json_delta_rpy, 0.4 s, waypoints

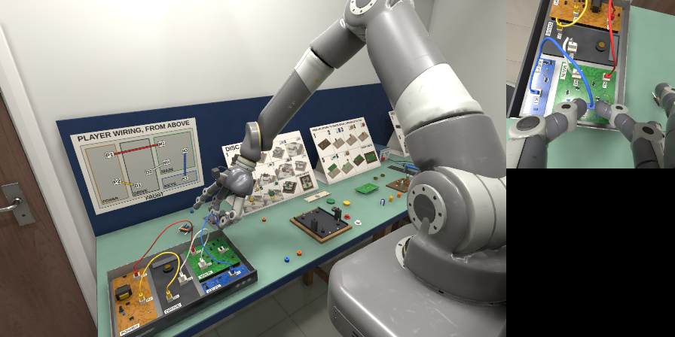R 560 192 959, 2 53 -85, 99 12 10, 9, tips 0 -17 175, 30 95 176, 0 15 178, -30 95 177. Base. Camera -64 403 1380, 82 -44 -37, -49 -87 -5

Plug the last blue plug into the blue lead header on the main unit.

{"arm": {"position": {"x": -1.3, "y": 0.5, "z": -55.9}, "rotation": {"roll": 0.3, "pitch": 0.4, "yaw": -0.4}, "grip": 0.00, "thumb": {"thumb_x": 0.0, "thumb_y": 12.1, "thumb_z": -5.0}, "index": {"index_x": 0.0, "index_y": -0.1, "index_z": 0.1}, "middle": {"middle_x": 0.0, "middle_y": -20.1, "middle_z": -9.0}, "ring": {"ring_x": 0.0, "ring_y": -0.9, "ring_z": -0.3}}, "base": {"forward": -0.1, "left": 0.0, "turn_left": 0.0}}
